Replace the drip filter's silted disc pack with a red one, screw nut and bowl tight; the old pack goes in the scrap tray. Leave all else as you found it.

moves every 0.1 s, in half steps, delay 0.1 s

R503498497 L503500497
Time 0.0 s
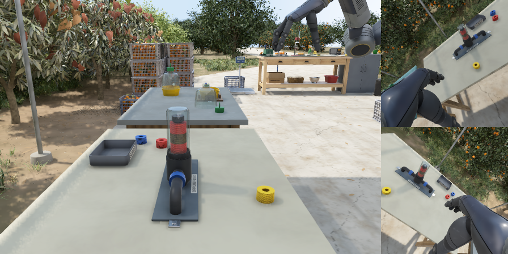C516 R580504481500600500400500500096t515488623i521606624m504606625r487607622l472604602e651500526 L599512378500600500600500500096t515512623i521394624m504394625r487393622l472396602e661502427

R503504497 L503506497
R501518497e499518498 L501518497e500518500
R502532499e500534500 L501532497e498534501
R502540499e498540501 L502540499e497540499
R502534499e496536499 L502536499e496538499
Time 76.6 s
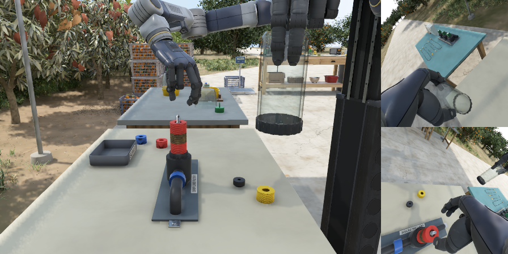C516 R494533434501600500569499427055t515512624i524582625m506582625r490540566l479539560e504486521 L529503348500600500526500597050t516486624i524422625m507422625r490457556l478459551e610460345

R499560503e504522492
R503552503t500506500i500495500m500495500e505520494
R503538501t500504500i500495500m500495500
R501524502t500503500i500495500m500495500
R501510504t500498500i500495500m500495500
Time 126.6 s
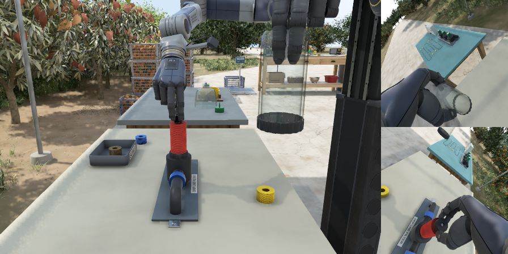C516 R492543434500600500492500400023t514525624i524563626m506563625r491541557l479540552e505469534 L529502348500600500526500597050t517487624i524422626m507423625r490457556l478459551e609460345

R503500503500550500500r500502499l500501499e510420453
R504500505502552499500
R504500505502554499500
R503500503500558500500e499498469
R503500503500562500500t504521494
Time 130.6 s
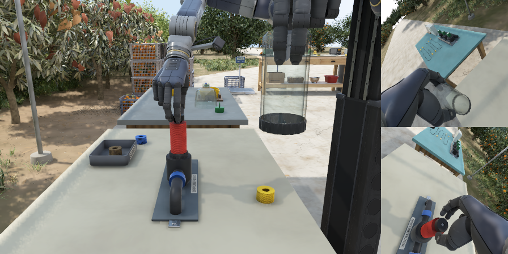C516 R492543434500600501477501403037t515521624i524573626m506573625r490540566l479539559e505462531 L529503348500600500526500597049t515487624i523422626m505423625r490457556l478459551e610460345

R503498501500430500500e505630494
R501500504501422502500e503598463
R503502503501410502500
R503500501500400500500
R503498501500398500500e497494390
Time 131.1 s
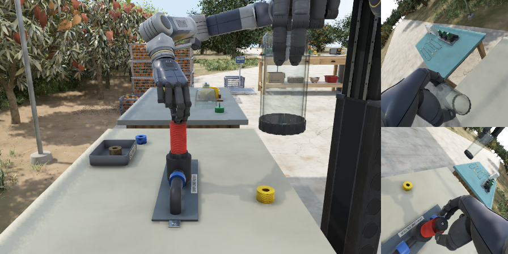C516 R492543434500600500545500411037t515521624i524573626m506573625r490540566l479539559e505490527 L529503348500600500526500597049t515487624i523422626m505423625r490457556l478459551e610460345

R503498501501410502500t500504500i500494500m500495500
R503496501501436502500
R503498503500462500500t500504500i500494500m500495500
R502498506500484500500t500499500i500494500m500495500
Ri500494500m500495500
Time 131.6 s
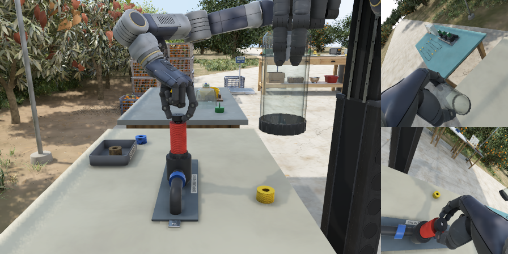C516 R492543434501600500592499461029t515523624i524567626m506568625r490540566l479539559e506488505 L529503347500600500526500597049t515487624i523422626m505423625r490457556l478459551e610460345

Ri500498499m500495500
R501500504501500502500i499497499m501500500
Rt501508499i499494499m500497499r500500499
R499498504t501515497i498491498m500494497r500500497l500500497
R499498504500506500500t501516496i498490497m500493497
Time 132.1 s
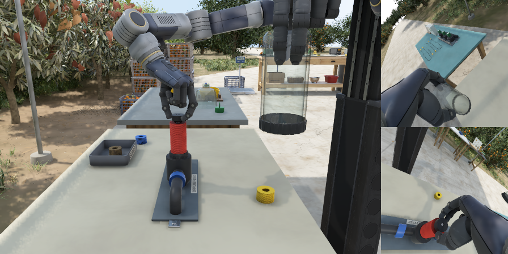C516 R492543434500600500593500463026t515523624i524564626m506565625r490540566l479539559e506488504 L529503348500600500526500597049t515487624i523422626m505423625r490457556l478459551e610460345

R499498504500518500500t501516496i498488496m500492497r500500497e498500520
R499500504498540501500t502518495i498487496m499491496r500500497l501501498
R499500503501572502500t502520495i498486496m499489496r500500497l501501498e495510583
R499500504501594502500r500500497l501501498
R499500504498602501500m500490496r500500497l500500498e505504601
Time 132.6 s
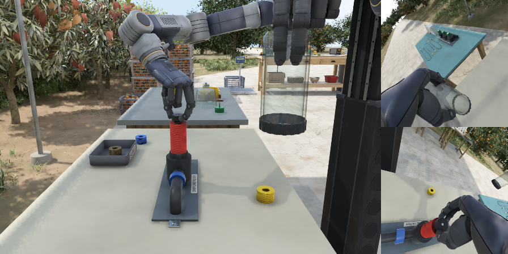C516 R492543434500600501577501436023t515525624i524563626m506564625r490540561l479540555e505489515 L529503348500600500526500597049t515487624i523422626m505423625r490457556l478459551e609460345

R499500504498600501500t503520494l500500498
R499498504498588501500r500501498l500500498e505472561
R501500504497580499500
R501500504500576500500
R501498504500570500500r499501499l500501499e497464505
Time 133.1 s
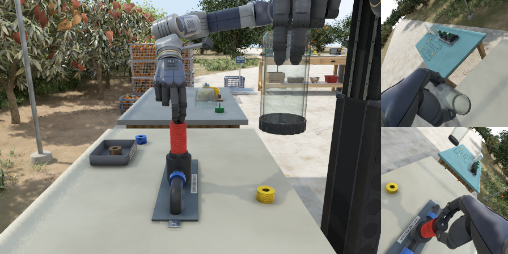C516 R492543434500600500501500400023t514525624i524563626m507564625r491541558l479541552e506485535 L529503348500600500526500597049t515487624i523422626m505423625r490457556l478459551e609460345

R501500504500568500500
R503500503500570500500
R503500503500572500500r500501499
R503500503500576500500
R503500503500586500500e492510435
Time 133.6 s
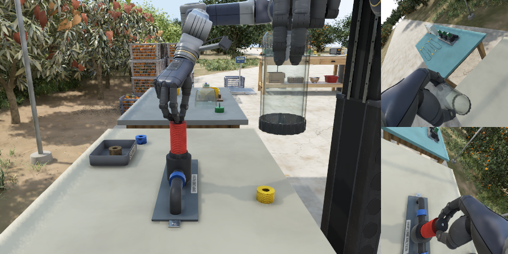C516 R492543434500600500438500421023t514525624i524563626m507564625r490542557l478542551e505478533 L529503348500600500526500597049t515487624i523422626m505423625r490457556l478459551e609460345

R503500503500596500500
R503500503500602500500e499518404
R503500501500602500500
R503498501502602499500e514520397
R503498501502602499500t505521494r500501499
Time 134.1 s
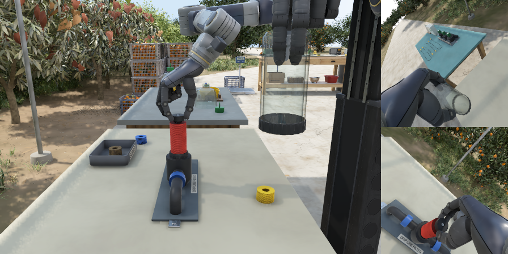C516 R491543434500600499400500500023t513525624i524562626m507564625r490542556l478542551e504483512 L529503348500600500526500597049t515487624i523422626m505423625r490457556l478459551e609460345

R504500501502602499500e524506411
R505500503500602500500e525476412
R504500501500600500500e527460420
R504498501499598498500t505517495i498490496m499492497e530480428
R504498499499576498500t502506499i499496499m500497499
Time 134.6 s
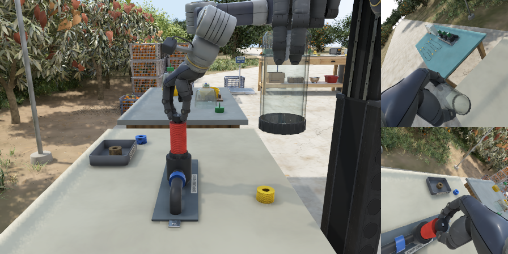C516 R492543434499600500436499576023t514525624i524562626m507564625r490543556l478542551e510481488 L529503348500600500526500597049t515487624i523422626m505423625r490457556l478459551e609460345

R502498499499548498500t500499500i500501500m500501500e518502471
R503498501497522499500t500497500i500501500m500501500
R504500501497502499500t500496500i500502500m500502500
R504500501499484498500t500495500i500503500m500503499
R503500501500468500500i499510499m500506499r500499502l500498502
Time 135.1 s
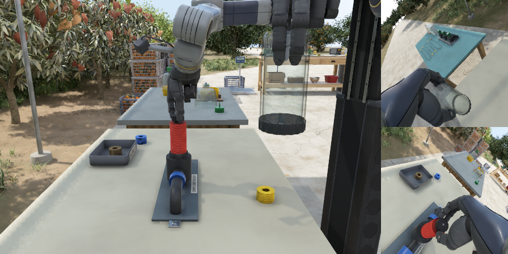C516 R492543434500600500479500598028t514523624i525565626m506567626r490543556l478542551e514481481 L529503348500600500526500597049t515487624i523422626m505423625r490457556l478459551e609460345

R501498502498442501500t501499501i499510499m500506500r500498506l500498505e483480526
R501498504498416501500t501501500i499506499m500503500r500499505l501498505
R502498506499402498500i499500500r500499503l500500502
R501500504500400500500t501501500i500498500r500498504l500500502e476468564
R501500504500400500500l501499502
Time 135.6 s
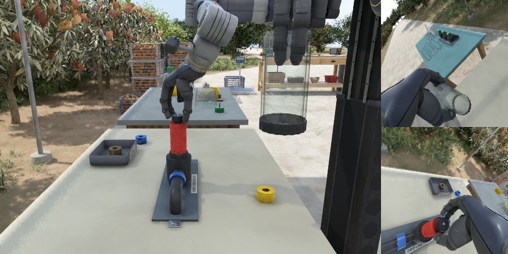C516 R492543434500600500425500567038t514521624i523575625m506573625r490541561l479539556e508476492 L529503347500600500526500597049t515487624i523422626m505423625r490457556l478459551e609460345

R503498503500400500500l501499503e481472579
R503498503500402500500r500500502
R503498503500402500500r500501501e491478591
R503498501499400498500r500501501l500501501
R503498501499402498500e502486585
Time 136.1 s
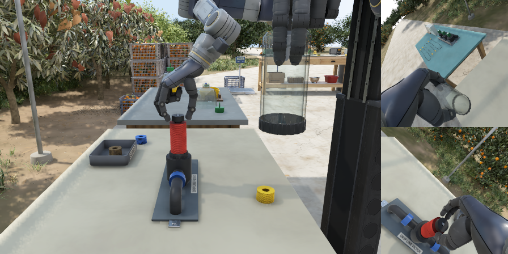C516 R492543434500600501403500477037t515521624i524573625m506573625r490540565l479538559e504468514 L529503348500600500526500597049t515487624i523422626m505423625r490457556l478459551e609460345

R501498502497414499500e505482570
R501498502497426499500e507478542
R501500502497432499500
R498498501498438501500
R498498501498444501500
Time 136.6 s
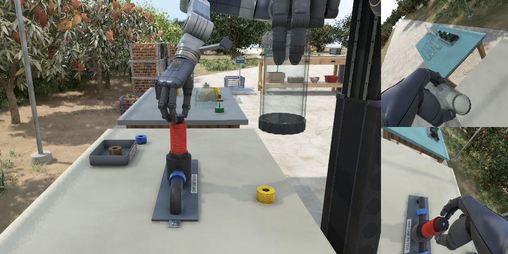C516 R492544434501600501449501414037t515521624i524573625m506573625r490540566l479539560e505463530 L529503348500600500526500597049t515487624i523422626m505423625r490457556l478459551e610460345

R501498502500444500500
R501498502500440500500e499580517
R503498501498432501500e503614503
R503498503498426501500e507618483
R501500504500418500500
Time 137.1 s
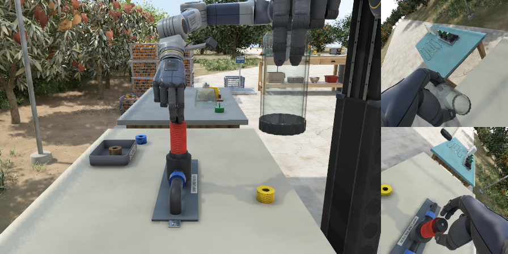C516 R492543434500600500504500400037t515521624i524573625m506573625r490540566l479539560e505481535 L529503348500600500526500597049t515487624i523422626m505423625r490457556l478459551e610460345

R501502504501408502500
R503500501501400502500 Lt503449481i497527492m501525491
R503500501501398502500t500501500
R503498501500416500500t500505500i500496500m500496500
R503496503500444500500
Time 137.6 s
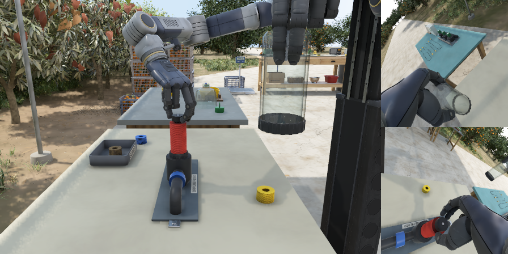C516 R492544434500600500579500439037t515521624i524573625m506573625r490540566l479539560e505490514 L529503348500600500526500597050t513487624i523423625m507422625r490457556l478459551e610460345

R504496505501470502500t500505500i500496500m500496500
R502498506t500499500i500496500m500496500 Lt507449481
Ri500496500m500496500
R501500502500500500500i500496500m500496500
Ri500495500m500498500 Lt509449481
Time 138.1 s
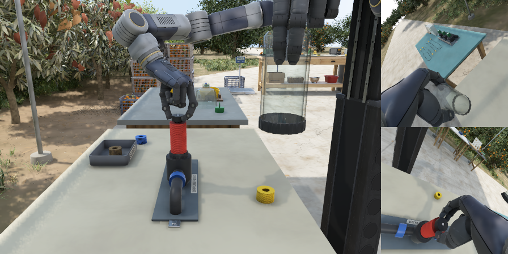C516 R492543434500600500593500463028t515524625i524567625m506567625r490540566l479539560e506489505 L529503348500600500526500597050t512487624i523423625m508422625r490457556l478459551e610460345

Rt500506499i500498499
Rt501514497i499495498m500496498r500500498l500500498
R501498504500510500500t501520495i498492497m500493497r500500497e497492509
R501498504500524500500t501515496i499492498l501500497e496500528
R501498504501550502500t502513497i499493498m499494498r500500497
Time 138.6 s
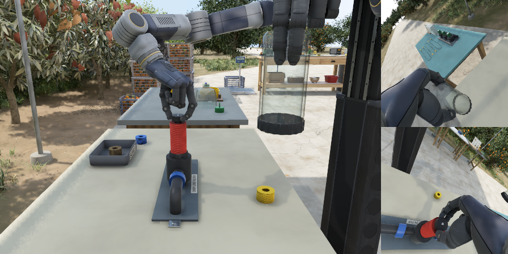C516 R492543434501600500592500460024t515526624i524565625m507565625r490540564l479539558e506488505 L529503348500600500526500597050t515487624i523423625m508423625r490457556l478459551e610460345

R501500504501580502500r500500497l501501498e497518591
R501500504498598501500r500500497l500500498
R501498504498602501500t502514496r500500497l500500498e507504596
R503498503500594500500t502517496i498491498m500493497l500500498
R503498501499582498500t502519495m500491497r500501497l500501498e504476551
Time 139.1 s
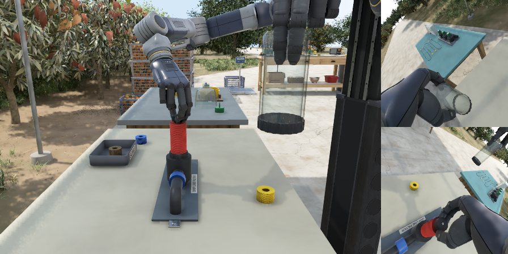C516 R492543434500600500549501413024t515526624i524565625m506565625r491540560l479540555e506491528 L529503348500600500526500597050t515487624i523423625m508423625r490457556l478459551e610460345

R503498501498576501500t502519494i499490497m500491496l500501498
R503498501500572500500t502518495i499491497m500492497l500501498
R503500501500570500500t502514497i499493498m500494498r499501499e497476505
R503500501500570500500t503516496i499492498m500493497l500501499
R503500501500572500500t503519495i499491498m500492497r499501499
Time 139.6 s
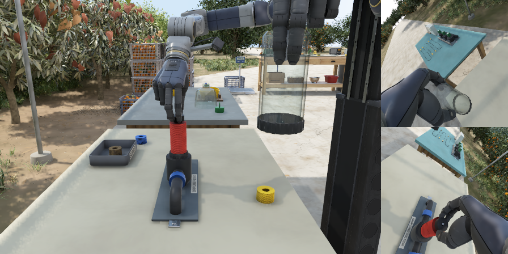C516 R492543434500600500476500403023t514526624i524565625m506565625r491541557l478541552e506483537 L529503348500600500526500597050t515487624i523423625m508423625r490457556l478459551e610460345

R503500501500578500500t503520494i498490497m500491496r500502499
R503500501500584500500
R503500501500592500500t504520494e493514425
R503498501502594499500
R503498501502584499500e499508416
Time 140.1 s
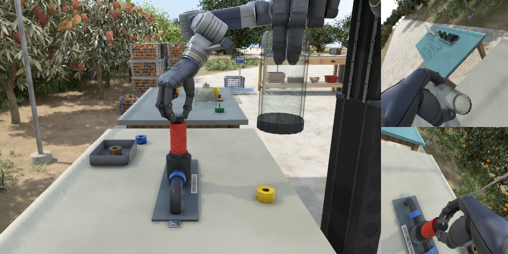C516 R492543434500600500412500452023t514526624i523565625m506565625r490543556l478542551e504485526 L529503348500600500526500597050t515487624i523423625m508423625r490457556l478459551e609460345

R503498501500572500500
R503498501502566499500
R501498502502566499500e511510434
R501498502502566499500
R503498501502564499500
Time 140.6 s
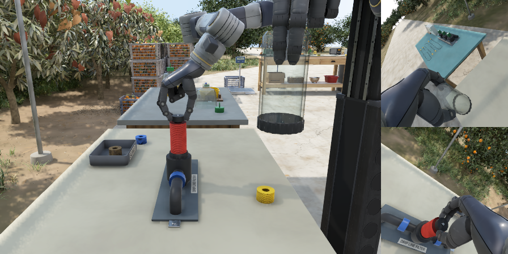C516 R492543434500600499402500519023t514526624i523564625m506565625r490543556l478542551e506488507 L529503348500600500526500597050t515487624i523423625m508423625r490457556l478459551e609460345

R503498501502564499500e516502445 Lt507448481m498525491
R503498501502566499500e514478445
R503498503501566497500e514464443
R503498503499566498500t507520494i499491497m499490496e514460445
R503498503500566500500e517464448
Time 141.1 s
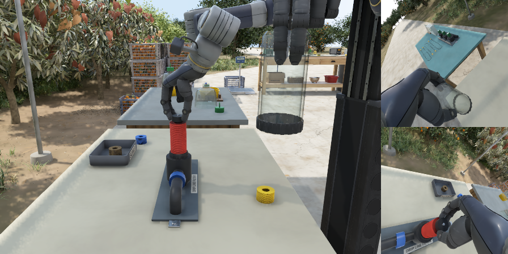C516 R492544434500600500431500572023t512527624i523564625m506565625r490543556l478542551e509486492 L529503348500600500526500597050t518488624i522422625m505423625r490457556l478459551e609460345

R503498503500558500500e518480457
R503498503499534498500 Lt502448481i499527493
R505498503499514498500
hold
hold
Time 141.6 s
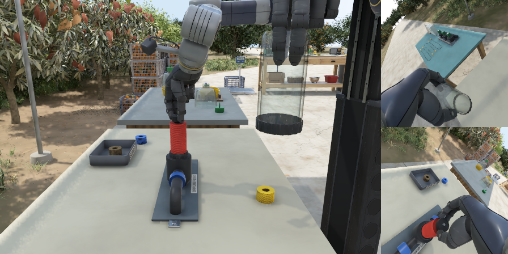C516 R491544434500600500465500594022t513527624i524563625m506566625r490543556l478542551e512481484 L529503348500600500526500597049t518488624i524422625m506423625r490457556l478459551e609460345

hold
R505498503500498500500t505512497i499495499m500492497
Rt501503500i500499500m500498500
R505498503500498500500t500499500i500501500m500501500 Lt502449481
R505494503t500498500i500502500m500502500 L502498506
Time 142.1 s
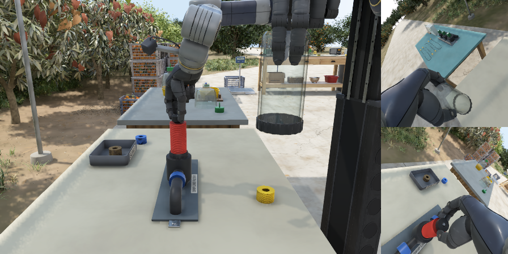C516 R491544434500600500465500594024t513527624i524564625m506567625r490543556l478542551e512481484 L529503348500600500526500597049t517487624i524423625m506423625r490457556l478459551e610460345

R503480503t500497500i500503500m500503500e499482498 L496500520500496500500e477510499
R502464506t500495500i500505500m500505500r500499501l500500501e499462498 L487502538500492500500e454510502
R499446511499498498500t501490500i499512500m500510500r500498504l500498504e497444503 L476504558498488501500e431506507
R497436518499494498500t502491500r500499503l500499503e494436514 L469504575498484501500e412510513
R491444538500486500500r500499506l501498505e485444538 L465506589500480500500e400500523
